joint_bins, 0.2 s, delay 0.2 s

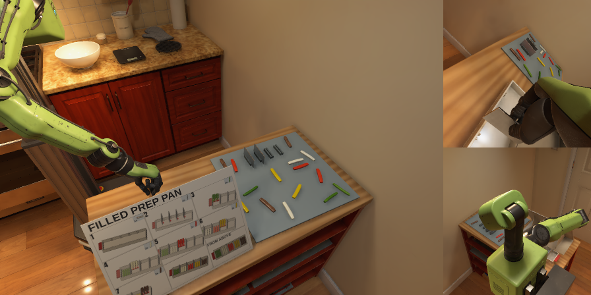R joints -55 72 91 -9 62, 245 -539 118, -8 -21 -97, 99 6 -9, 0, tips 15 38 124, 24 52 126, 6 53 125, -10 43 57. Torso joints 918. Base. Camera 257 -1124 830, 29 66 -69, 91 -41 -1

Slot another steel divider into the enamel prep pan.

128 128 128 128 128 0 128 128 128 128 128 128 128 128 128 128 128 128 128 120 128 128
